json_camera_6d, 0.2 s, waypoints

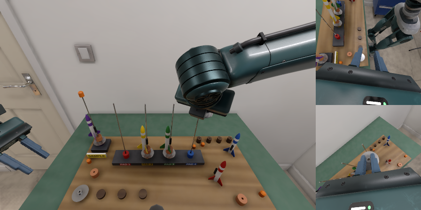R 133 6 369, 35 23 91, 87 28 -41, 15. L -325 152 339, 68 68 26, -25 56 -79, 34. Base. Head 0 35. Camera 577, 0 -82 -57
{"right": {"position": [0.133, 0.006, 0.369], "rotation": [0.352, -0.931, 0.102, 0.869, 0.284, -0.405], "gripper": 0.015}, "left": {"position": [-0.325, 0.152, 0.339], "rotation": [0.687, -0.475, -0.549, -0.249, 0.555, -0.793], "gripper": 0.034}, "base": [0.000, 0.000, 0.000], "head": [-0.008, 0.611]}

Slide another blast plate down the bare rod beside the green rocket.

{"right": {"position": [0.136, 0.000, 0.379], "rotation": [0.352, -0.931, 0.102, 0.869, 0.284, -0.405], "gripper": 0.000}, "left": {"position": [-0.326, 0.152, 0.339], "rotation": [0.687, -0.475, -0.549, -0.249, 0.555, -0.793], "gripper": 0.034}, "base": [0.000, 0.000, 0.000], "head": [-0.009, 0.611]}
